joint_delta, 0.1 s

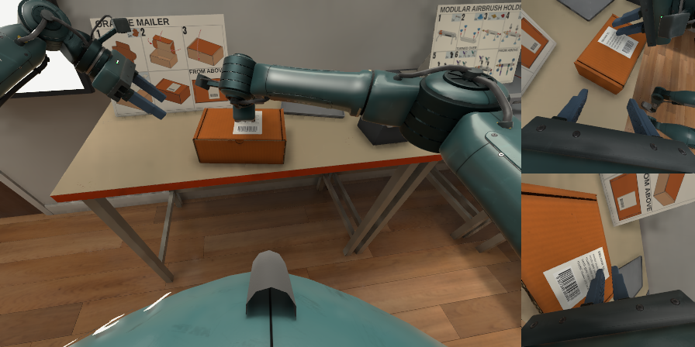R joints 91 3 -93 74 -136 73 -13, 635 57 133, 76 2 -65, 65 3 76, 14. L joints 78 53 -60 78 -73 82 -47, 565 256 169, 20 -59 -79, -95 -32 0, 71. Torso joints 350. Base. Head 2 47. Camera 109 3 427, 68 2 -73, 3 -100 0

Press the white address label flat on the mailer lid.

R488475495422496459473500 L500500500500501500500500 B500500500
